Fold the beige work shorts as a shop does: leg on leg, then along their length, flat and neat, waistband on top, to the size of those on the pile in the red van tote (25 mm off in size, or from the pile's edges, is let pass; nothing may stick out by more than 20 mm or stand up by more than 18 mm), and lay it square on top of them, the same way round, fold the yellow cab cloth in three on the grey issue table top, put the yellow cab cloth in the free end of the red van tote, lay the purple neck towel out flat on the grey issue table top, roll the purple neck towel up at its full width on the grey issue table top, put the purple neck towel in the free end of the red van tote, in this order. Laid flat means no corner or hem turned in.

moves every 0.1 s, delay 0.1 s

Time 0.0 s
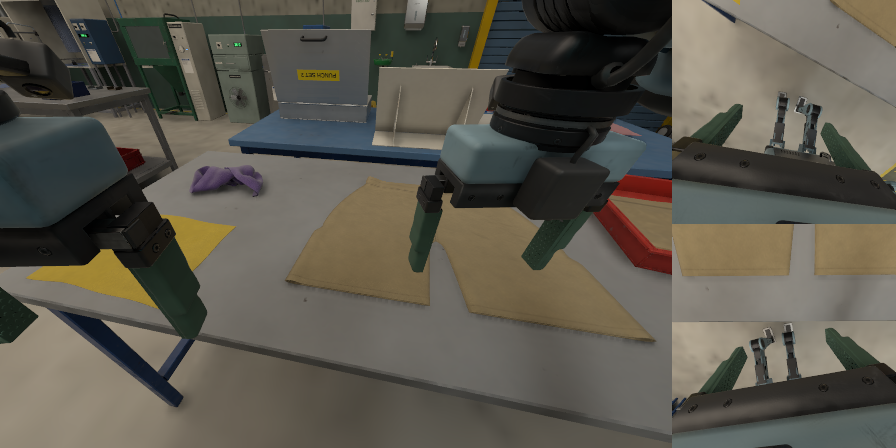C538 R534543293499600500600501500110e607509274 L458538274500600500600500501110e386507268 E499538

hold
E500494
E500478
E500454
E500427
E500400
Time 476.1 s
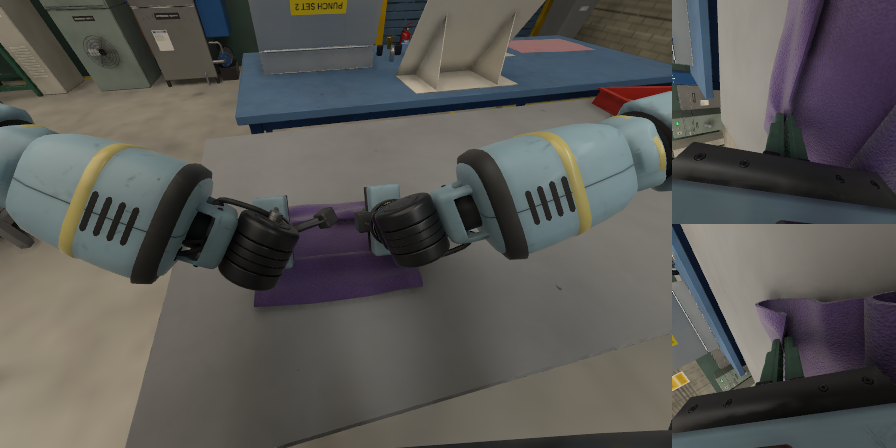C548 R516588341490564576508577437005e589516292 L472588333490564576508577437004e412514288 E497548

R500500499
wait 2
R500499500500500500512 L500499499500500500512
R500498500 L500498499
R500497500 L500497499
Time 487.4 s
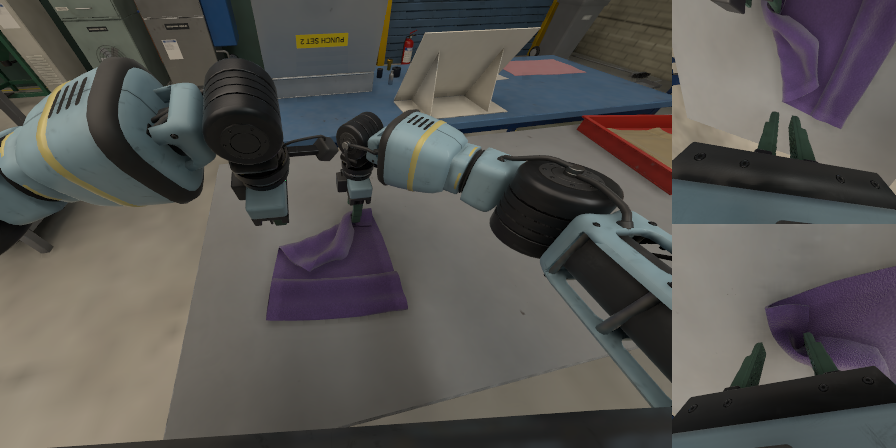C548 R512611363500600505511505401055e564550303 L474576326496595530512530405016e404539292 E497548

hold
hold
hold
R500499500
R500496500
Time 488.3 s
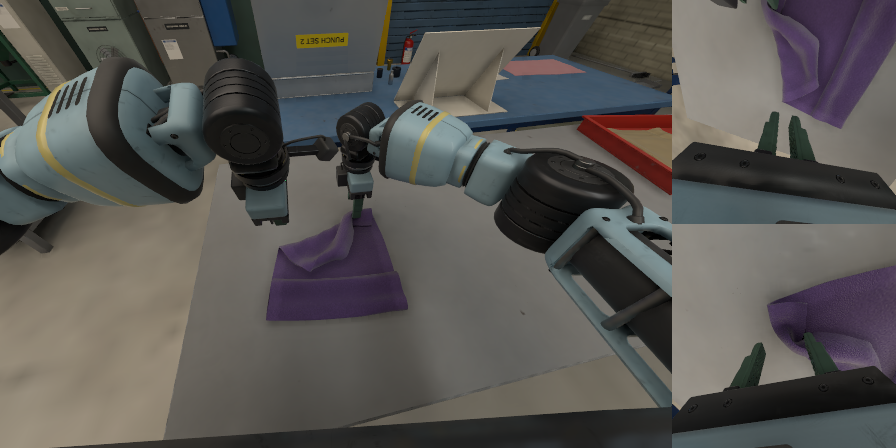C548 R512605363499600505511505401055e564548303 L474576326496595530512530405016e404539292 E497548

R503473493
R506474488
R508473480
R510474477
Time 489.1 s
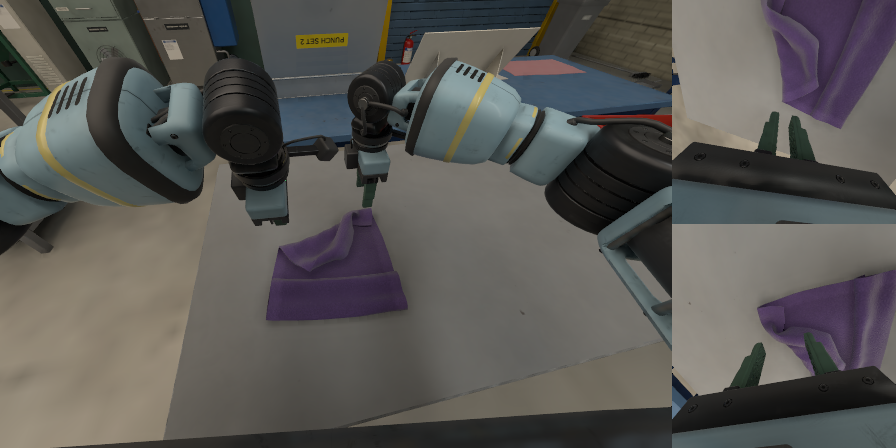C548 R516588353499600506511506401055e576539302 L474576326496595530512530405016e404539292 E497548

hold
R500501499499499501500
R502504496498498503500e507499499
R504509493497496506500e514499498
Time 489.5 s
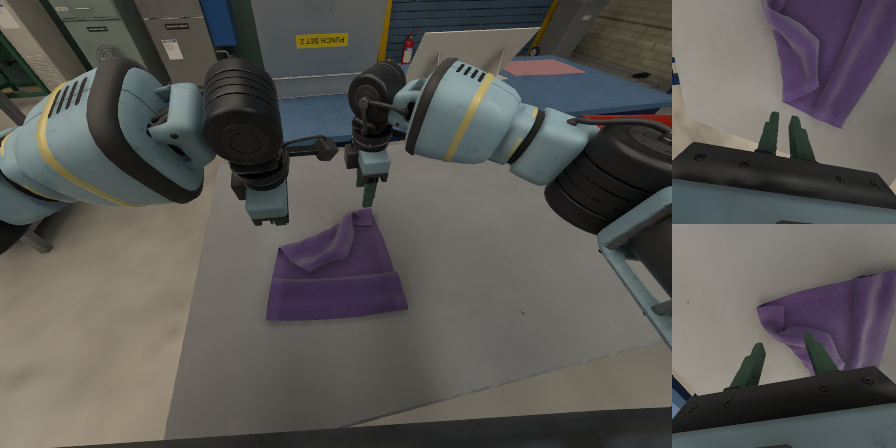C548 R516588353498600504512505401055e576539302 L474576326496595530512530405016e404539292 E497548

R506512488496493509500e523501495
R508514483494492512500e529503493
R509515478492491516500e536503489
R509516473492492519500e539504487
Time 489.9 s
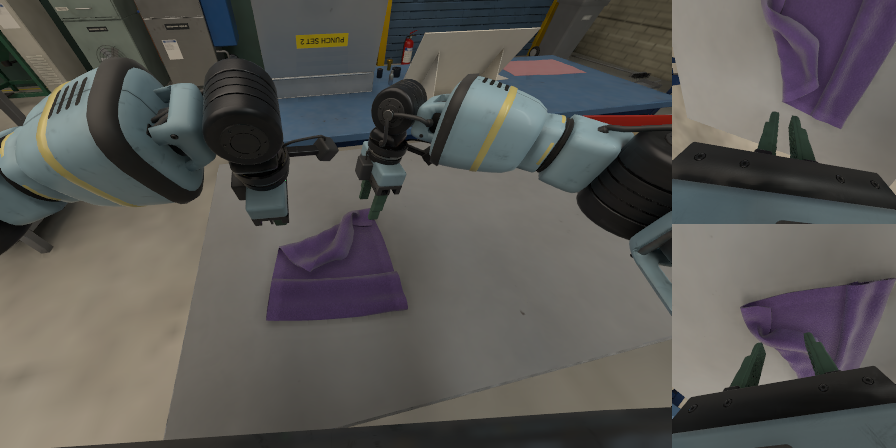C548 R518593347483599497521501402055e585539300 L474576326496595530512530405016e404539292 E497548

R510513468492493521500e542504483
R510511465492496522500e545505478
R510507464492499524500e543504476
R510504465492501524500e542505473
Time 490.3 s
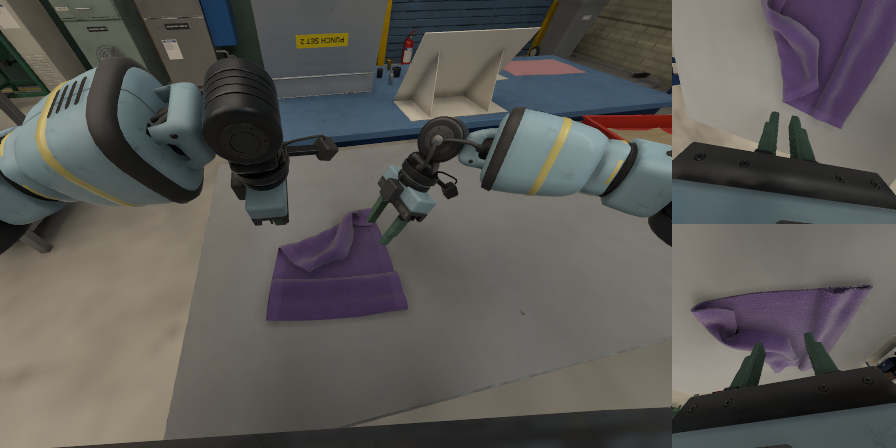C548 R522598334454588485530499404055e603541293 L474576326496595530512530405016e404539292 E497548

R509499468494504523500e538504472
R509498472495507521500e535504471
R508495477495508518500e530503472
R508496482496508515500e524504475
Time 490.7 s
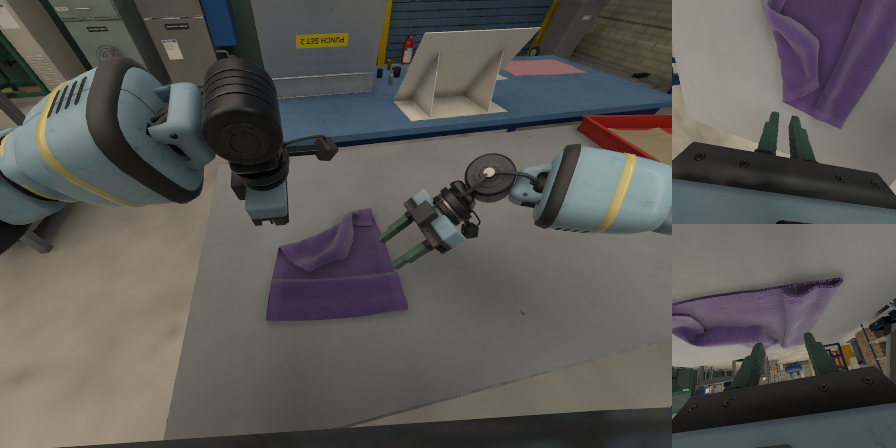C548 R526598321428567484523501403055e619542280 L474576326496595530512530405016e404539292 E497548

R507496487497508512500e519501479
R505498491498507509500e514501484
R503498495499504505500
R502498497499502502500
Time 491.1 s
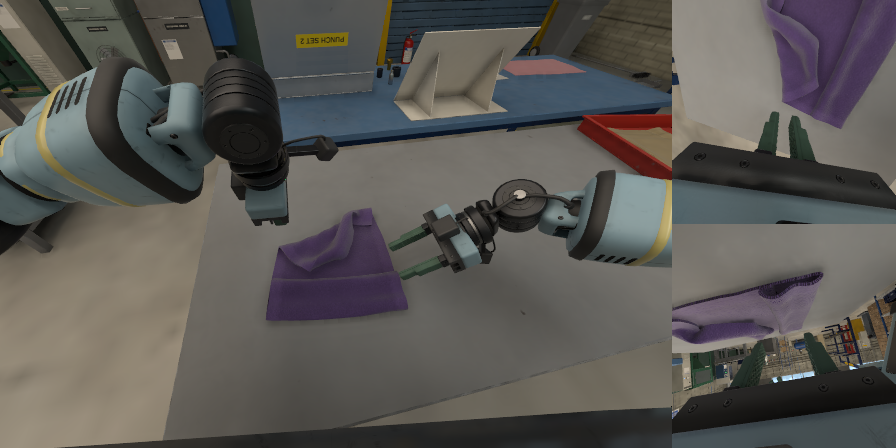C548 R529596316416554490512500401055e628543271 L474576326496595530512530405016e404539292 E497548

hold
R500500500
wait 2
L500500501
L500500503502501499500
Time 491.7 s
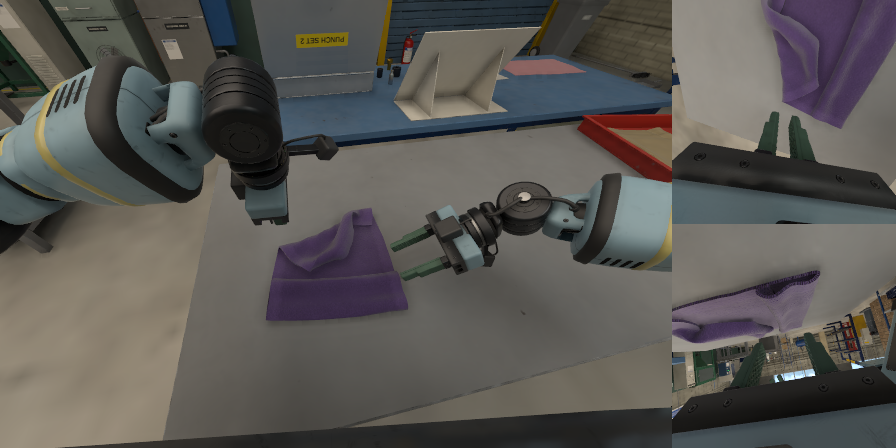C548 R529596315416553491511500401055e629543270 L474576326496595530512530405016e404539292 E497548

L501501507504502499500
L501501512506503498500e496498498
L502501517508504498500e494496497
L502499521510505497500e494499497
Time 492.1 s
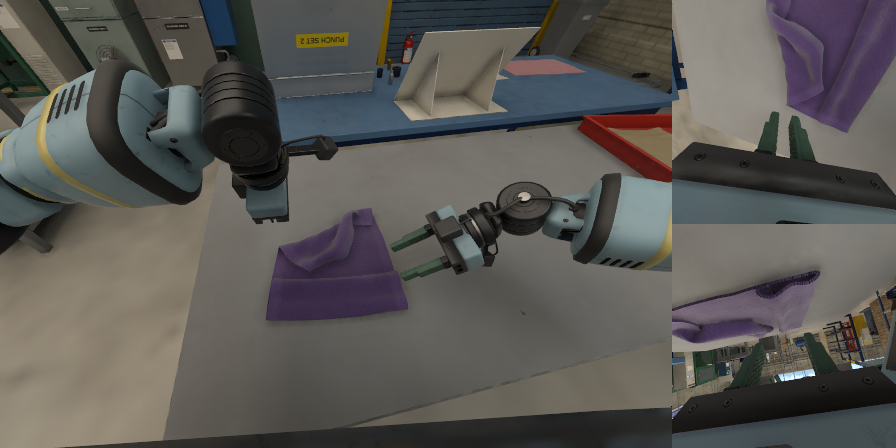C548 R529596315416553491511500401055e629543270 L474576329498594535510535407016e403539292 E497548

L502498525513507497500e492500496
L502498528516509497500e490500495
L502494531518511498500e488498494
L502492531520514499500e487499493
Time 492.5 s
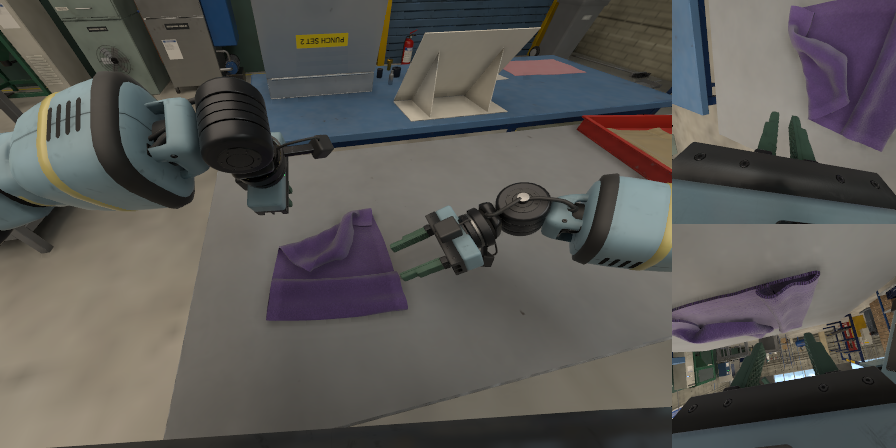C548 R529597315416553491511500401055e629544270 L475576340506586551503551414016e399539290 E497548

L502488531522516501500e488499493
L503486528523517503500e486499492
L503484525524519504500e486498491
L504483521526521506500e485498490
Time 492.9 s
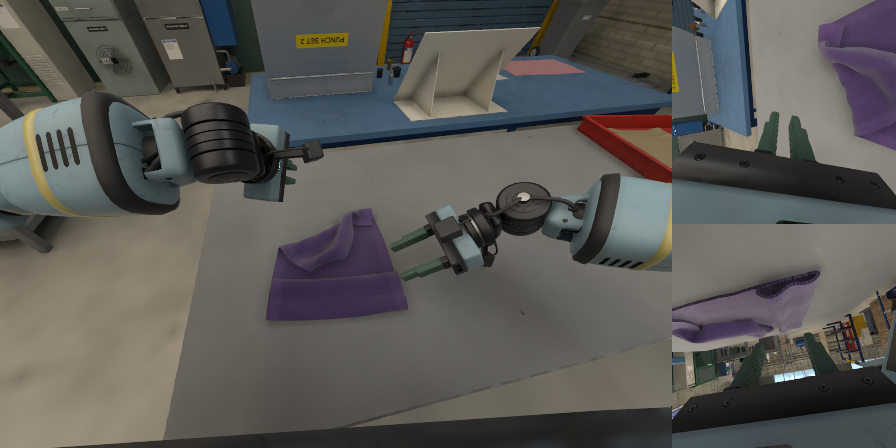C548 R529596315416553491511500401055e629543270 L476571353519566572485575435016e394538287 E497548

L505483515527523509500e483501489
L506485507526525511500e483501488
L507487500526526513500e484500488
L508491492526526515500e485500488
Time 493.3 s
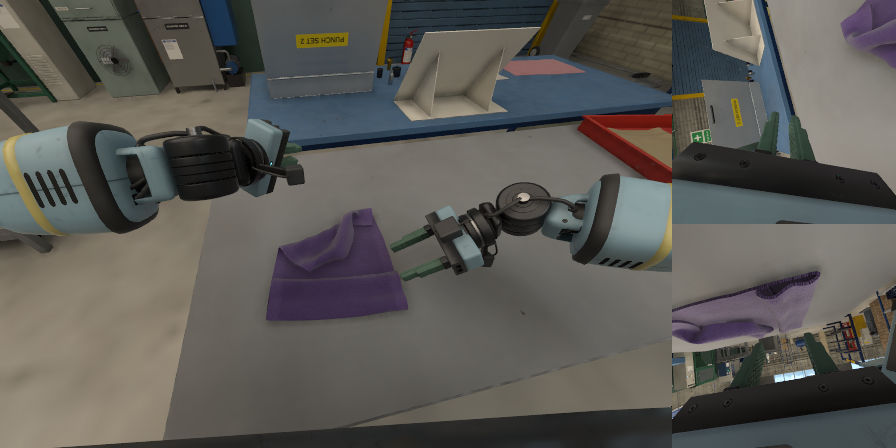C548 R529596315416553491511500401055e629543270 L478564360540540583459588477016e387538283 E497548

L509499484525527516500e486501488
L508503478524528517500e484500486
L506510473523528519500e486501487
L504516468522527519500e485501486
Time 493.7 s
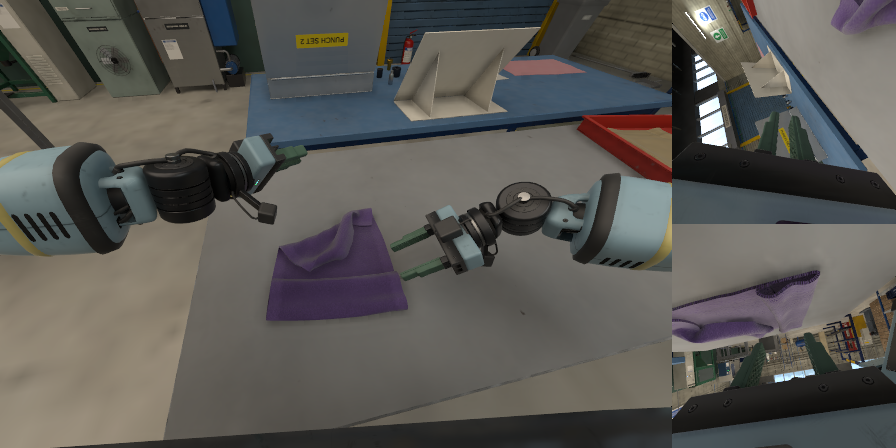C548 R529596315416553491511500401055e629543270 L482562354564522574441575529016e380537278 E497548

L501522464520527519500
L498526463518527519500
L494530462515526519500
L491532462513524518500
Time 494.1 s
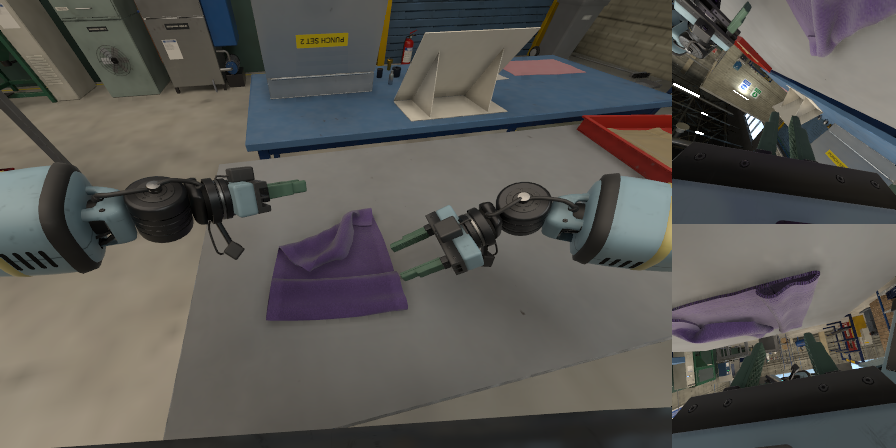C548 R529596315416553491511500401055e629544270 L482571339583524551444542572016e375538272 E497548

L488531464512523517500
L486530467510521515500
L485528470508518513500e492502490
L485526473506516512500e493503491
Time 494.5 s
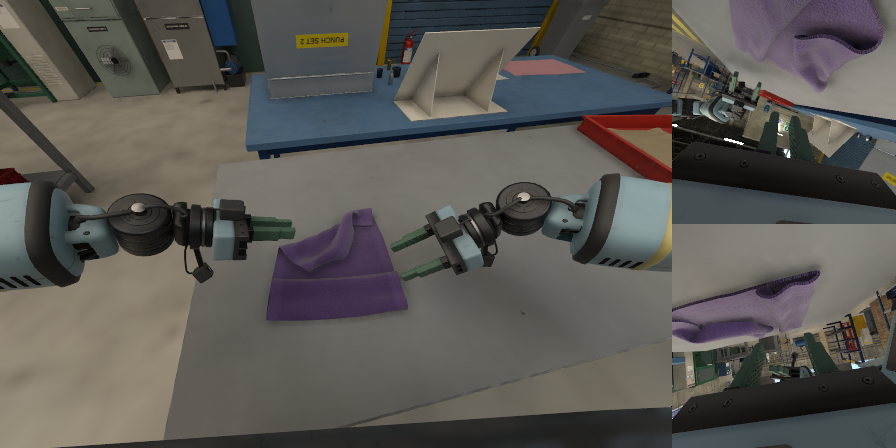C548 R529596315416553491511500401055e629544270 L478584324588538527465514593016e371537267 E497548

L486523477505514510500
L488518482504512508500
L490514487502508506500
L493508492501505504500
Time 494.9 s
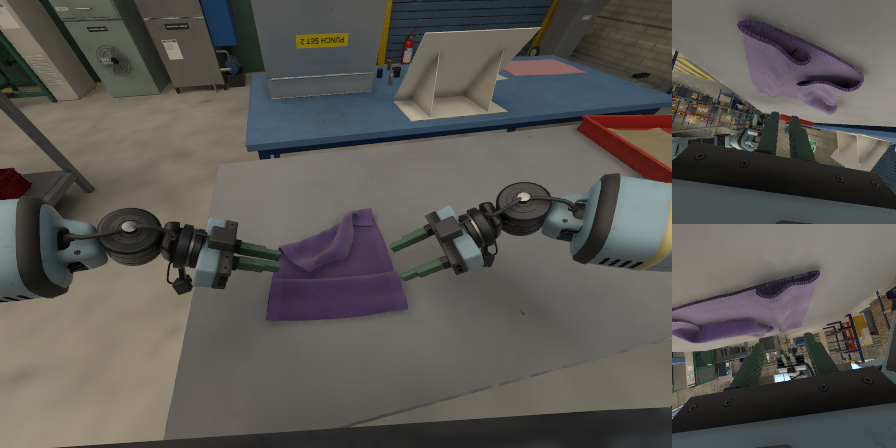C548 R529596315416553491511500401055e629544270 L472594314586550513484502599016e368539264 E497548

L497504496501503502500
hold
hold
hold
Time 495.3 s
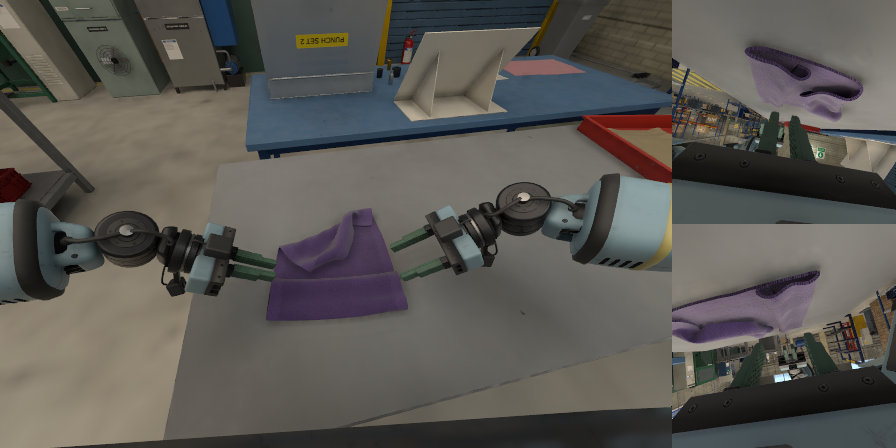C548 R529596315416553491511500401055e629544270 L470597312584553509489500599016e368538263 E497548

hold
R498504501500500500474 L501503501500500500513
R497508502 L503507501499499500500
R496511502 L504511502
R495513503499501500500 L504513503
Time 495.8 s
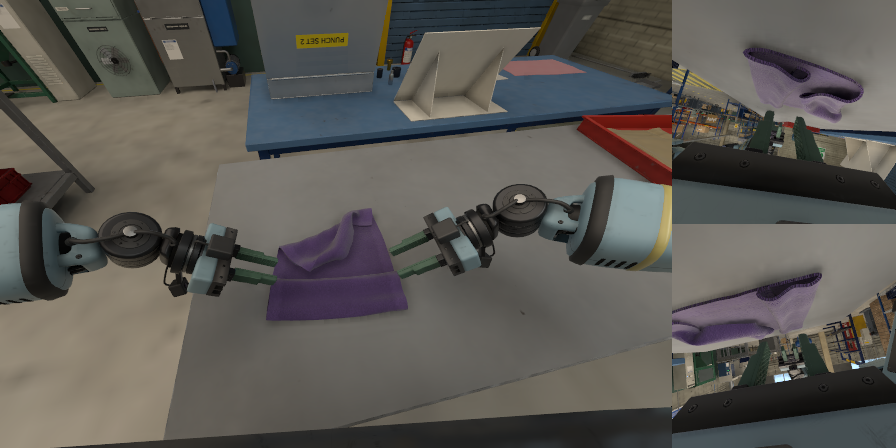C548 R528598316416553491511500401034e628544271 L471598312584553509489500599029e368539264 E497548

R494515502 L504515503499500500500
R494516502499501500500 L504516503498499500500
R495517502499501499500 L504516502
R496516502498501499500 L504516501499499500500
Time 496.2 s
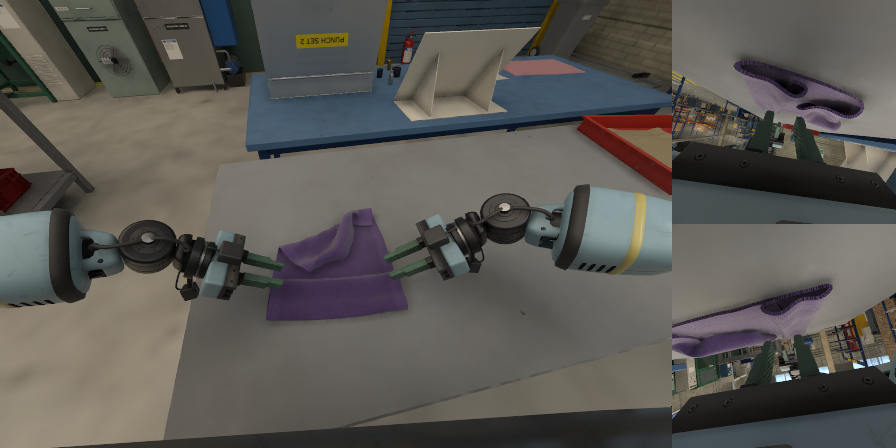C548 R526604317416553491510498400029e626548273 L472604313584553509488502599029e370543267 E497548

R497515501 L503515501499499500500
R498514501499501500500 L502514501498499500500
R498512500499501500500 L502511500
R499509500 L502509500499499500500
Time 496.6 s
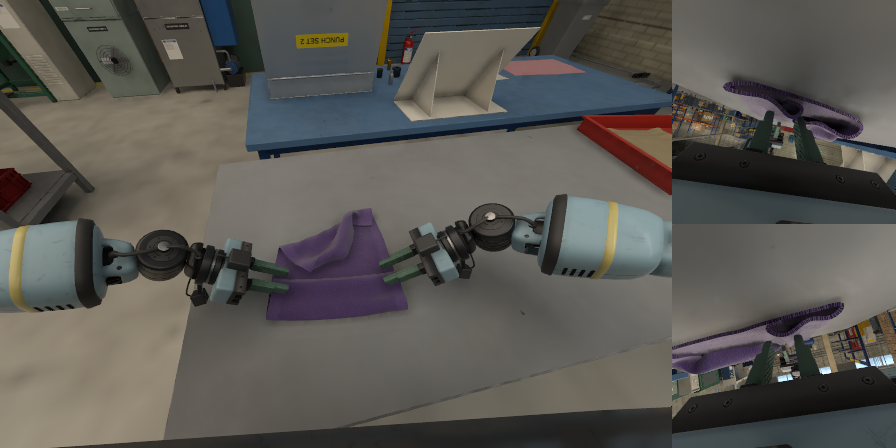C548 R525611317416553491509496400029e624551275 L474611314584553509486504599029e372547269 E497548

R499505500
L500502500
hold
hold
R500501500500500500492 L500500500500500500492
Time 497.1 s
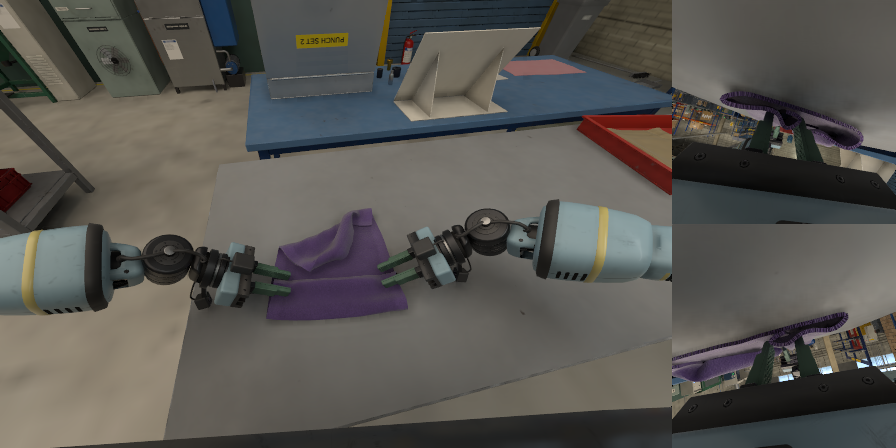C548 R524613317416553491508496400029e623552276 L474613314584553509486505599029e373548269 E497548

hold
R500500500500500500492 L500501500500500500492
hold
R500501500500500500493 L500501500500500500493
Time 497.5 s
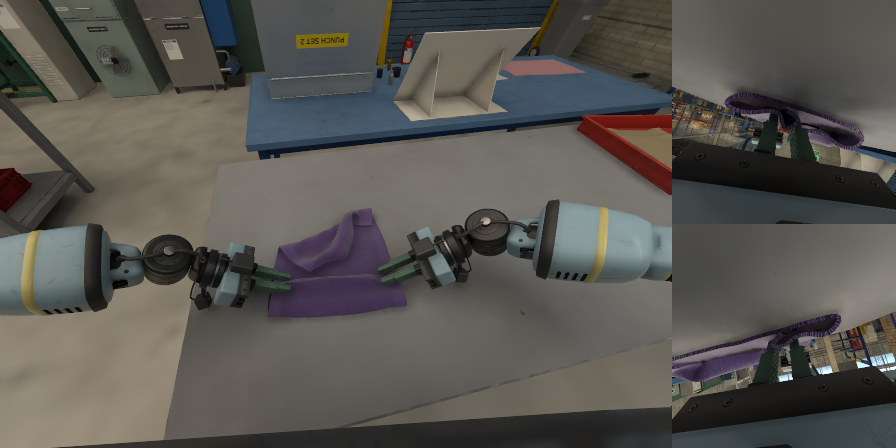C548 R524613317416553491508495400016e623553276 L474613314584553509486505599017e373549269 E497548

hold
R501502500500500499496 L499501500500500500494
L499501501500500500496
R500502500500500500497 L500501501500500501497
